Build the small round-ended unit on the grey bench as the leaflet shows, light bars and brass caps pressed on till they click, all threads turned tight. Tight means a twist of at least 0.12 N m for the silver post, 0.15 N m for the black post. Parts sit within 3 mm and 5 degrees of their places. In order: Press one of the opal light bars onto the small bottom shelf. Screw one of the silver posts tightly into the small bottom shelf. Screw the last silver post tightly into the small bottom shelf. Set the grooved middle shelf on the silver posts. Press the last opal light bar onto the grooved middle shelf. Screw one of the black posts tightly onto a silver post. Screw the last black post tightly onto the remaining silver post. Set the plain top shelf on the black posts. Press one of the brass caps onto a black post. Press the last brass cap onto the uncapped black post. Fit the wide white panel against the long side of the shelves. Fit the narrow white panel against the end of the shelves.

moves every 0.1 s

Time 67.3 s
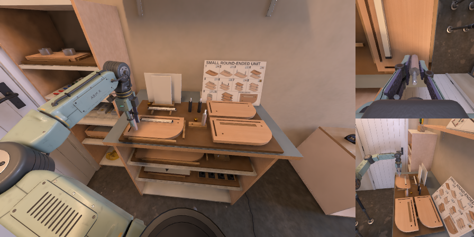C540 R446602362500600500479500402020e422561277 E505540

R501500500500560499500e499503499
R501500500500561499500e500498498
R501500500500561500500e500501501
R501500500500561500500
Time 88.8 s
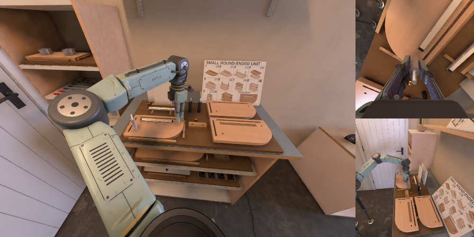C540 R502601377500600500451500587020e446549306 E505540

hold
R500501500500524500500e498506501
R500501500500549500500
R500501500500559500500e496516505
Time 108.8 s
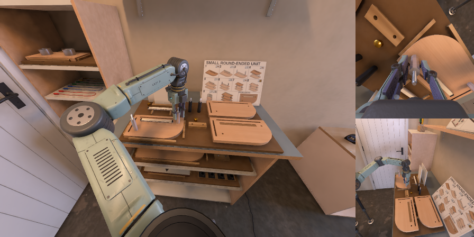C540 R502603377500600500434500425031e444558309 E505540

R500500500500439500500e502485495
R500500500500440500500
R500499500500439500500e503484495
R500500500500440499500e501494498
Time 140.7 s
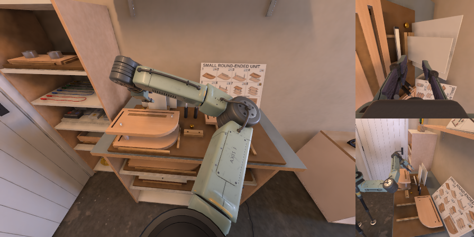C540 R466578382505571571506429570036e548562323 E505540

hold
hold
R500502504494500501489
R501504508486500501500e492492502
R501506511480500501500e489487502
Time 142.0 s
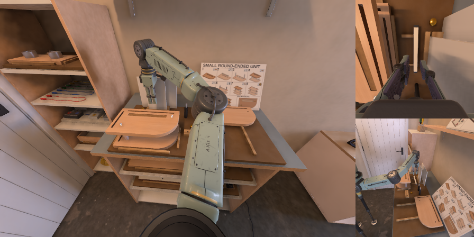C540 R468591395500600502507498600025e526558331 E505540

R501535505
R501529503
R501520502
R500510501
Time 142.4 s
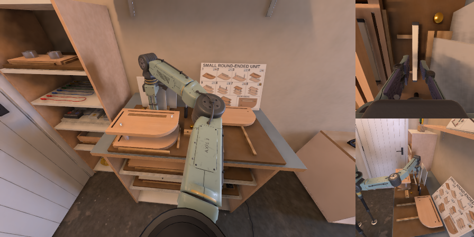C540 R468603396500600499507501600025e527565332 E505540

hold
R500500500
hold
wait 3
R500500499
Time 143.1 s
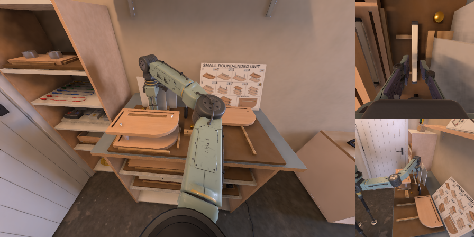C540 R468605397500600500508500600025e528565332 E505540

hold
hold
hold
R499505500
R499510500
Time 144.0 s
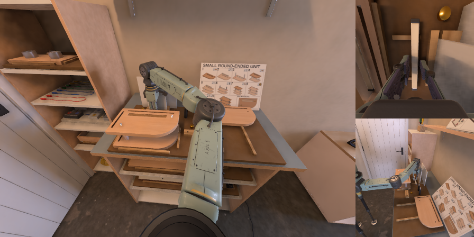C540 R468613397501600500508500600025e529569333 E505540

R500509500
R500504500
hold
R500500500500501500475
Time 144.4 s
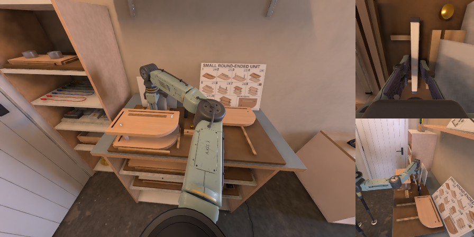C540 R468614397501600500508500600025e529570333 E505540

hold
hold
hold
hold
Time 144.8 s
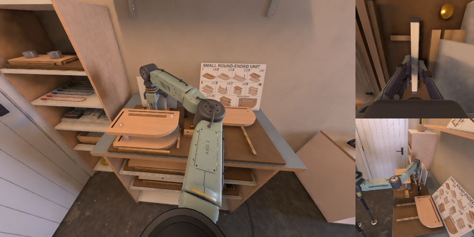C540 R467614397501600500508500600016e529570333 E505540

hold
hold
hold
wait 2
R500489499
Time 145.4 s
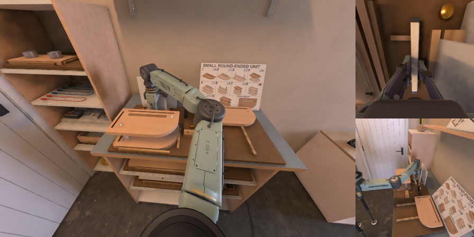C540 R468614397501600500508500600016e529570333 E505540

R500477497
R500464495
R500456495e495477495
R499453495500499500500e491472495
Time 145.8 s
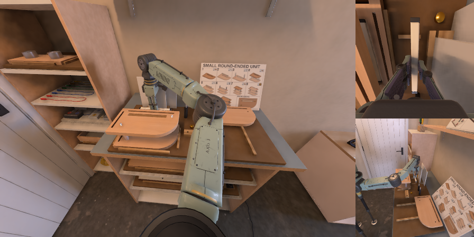C540 R468601395500600500508500600016e528563332 E505540

R499452493
R498459487
R498471481
R497485471
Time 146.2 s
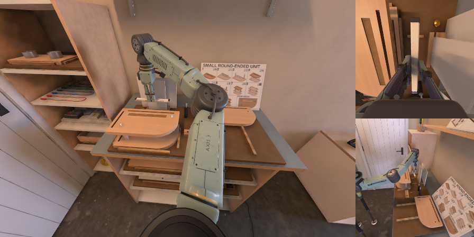C540 R467583390500600500507500600016e526554329 E505540

R496496461e522496492
R495502456e525499491
R495504456e522500492
R496507465
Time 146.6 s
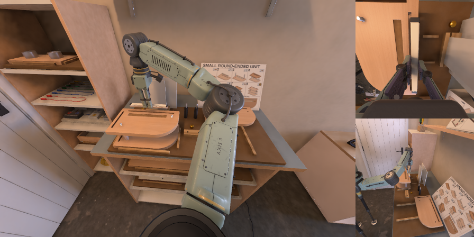C540 R465583374501600501508499600016e536553326 E505540

R498510475
R498510484
R499507491
R499503496500500500500
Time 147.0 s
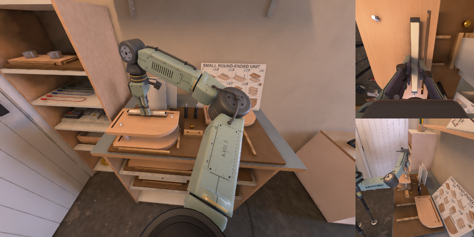C540 R464587364500600500508500600016e540555325 E505540

R500501499
hold
hold
hold
R499501501
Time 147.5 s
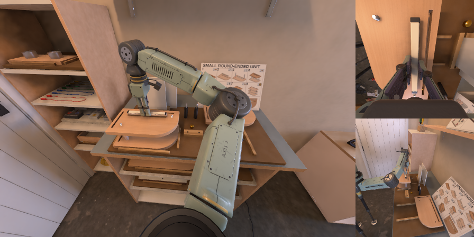C540 R464587364501600500508500600016e540556325 E505540

R499502501
R500503501500501500500
R500504501
R500504500
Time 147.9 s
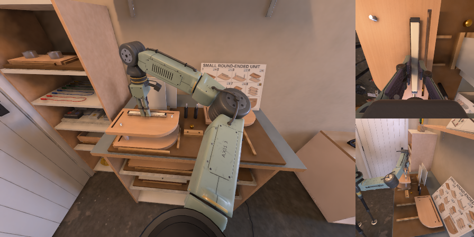C540 R464588365501600500508500600016e540556325 E505540

R500504500
R500503500
R500502500
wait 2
R500502500
R500504500
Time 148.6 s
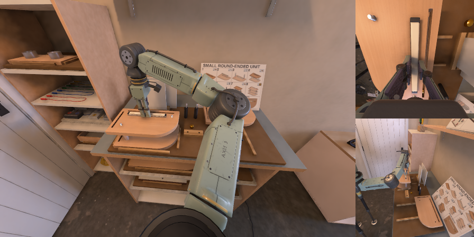C540 R464589364501600500508500600016e540557326 E505540

R500505500e502497498
R500507500e503494496
R500509500e504493495
R500510500e504496496
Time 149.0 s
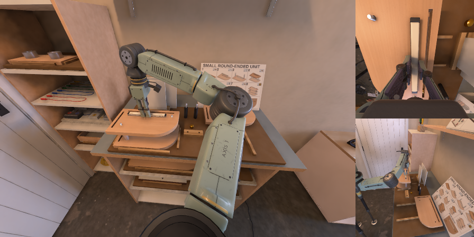C540 R464589365501600500508500600016e540554325 E505540

R500511500e504500498
R500511500e504503499
Re503504500
hold
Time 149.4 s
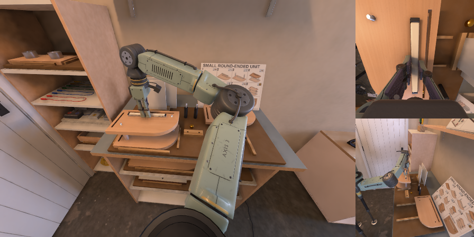C540 R464590365500600500509500600016e540553324 E505540

hold
R501511500
R501512500
hold
R501513500
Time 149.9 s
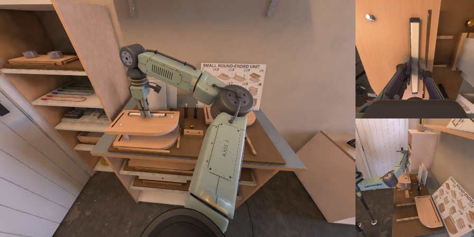C540 R464590365501600500508500600016e540553324 E505540

hold
hold
R501509500
R501506500
R501502500
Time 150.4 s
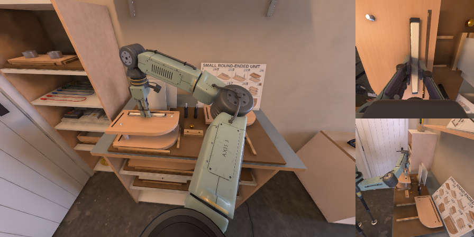C540 R464590365501600500508500600016e540553324 E505540

R501499500500500501514
hold
R501499500
hold
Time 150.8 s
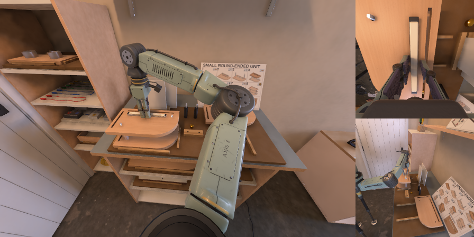C540 R464589364500600500508500600030e541553324 E505540

hold
hold
hold
hold
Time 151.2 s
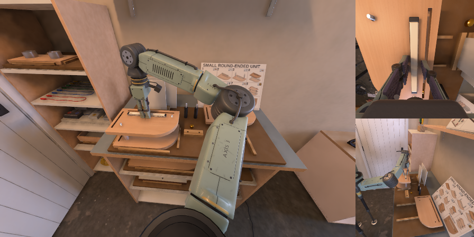C540 R464589364500600500508500600030e541553324 E505540

hold
hold
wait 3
R500491500500500500510
R500481500e496488497
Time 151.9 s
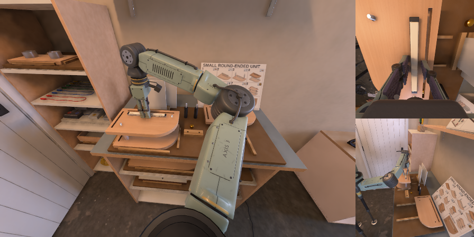C540 R464588364500600500508500600030e541553324 E505540

R503474501500499500500
R509475503
R521483508500497500500
R532491513500496500500
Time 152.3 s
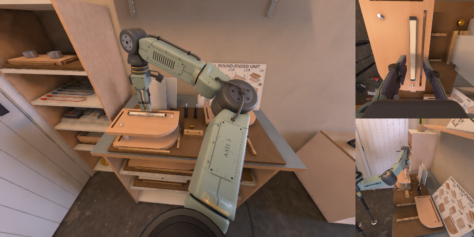C540 R467579365500600500507500600040e541549322 E505540

R543497518500494500500e520503491
R548501522500493499500e521505490
R548506525500493499500e518508493
R543510527500493500500e513509496
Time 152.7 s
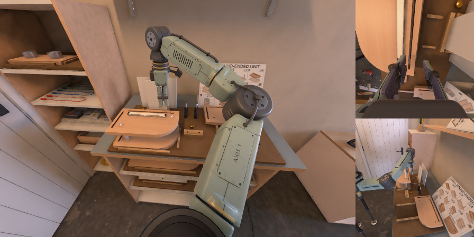C540 R485578374500600500498500600040e549551318 E505540

R540514529500494500500
R539516529501494499500e507505498
R537517529501494499500e505499496
R536515528501494500500e503502499
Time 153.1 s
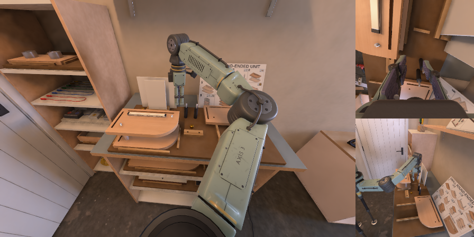C540 R502584386500600500488500599040e552554317 E505540

R529512523501495500500e501505502
R520509516501496500500
R509505508
R503502503500500499500
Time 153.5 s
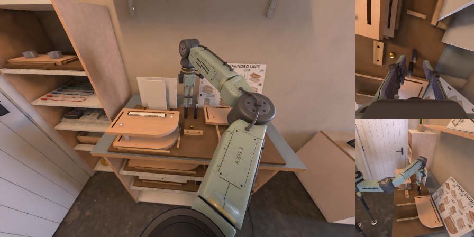C540 R514589395500600500481500598040e552556318 E505540

hold
hold
R499507499
R499515499
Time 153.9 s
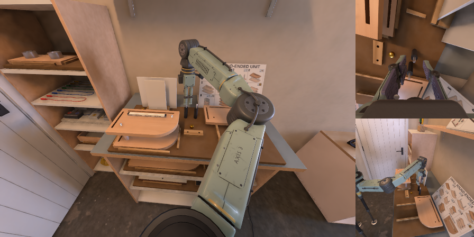C540 R514590395501600500482500598040e552557318 E505540

R500523500
R500528500
R500529499e508512498
R500526500
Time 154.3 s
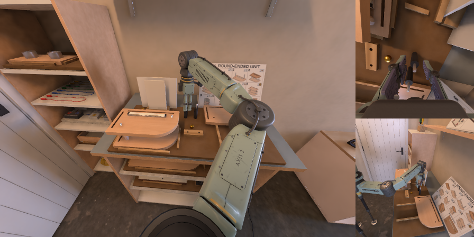C540 R514601395501600500482500598040e555562318 E505540

R500524500
R500521500
R500514500
R500506500
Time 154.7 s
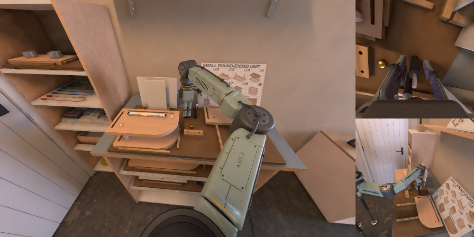C540 R514610395501600500482500598040e557566318 E505540

hold
hold
R500500500501500500460
hold
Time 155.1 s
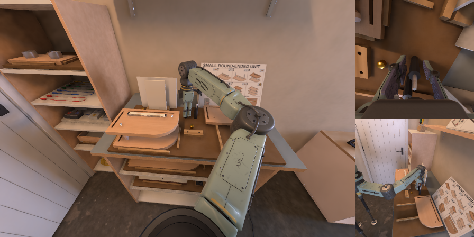C540 R514610395501600500482500598040e558567318 E505540

hold
hold
hold
hold
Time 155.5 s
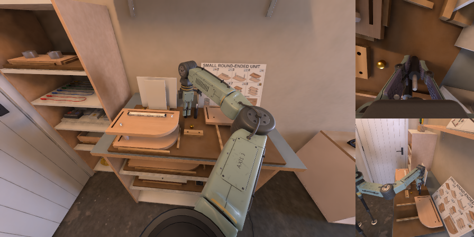C540 R514610395501600501482499598021e558567318 E505540

hold
hold
hold
hold
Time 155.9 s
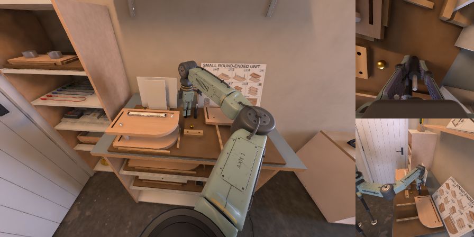C540 R514610395501600501482499598020e558567318 E505540

hold
hold
R500489500
R500477500499499501500e495487500
R498465499499496501500e491481501
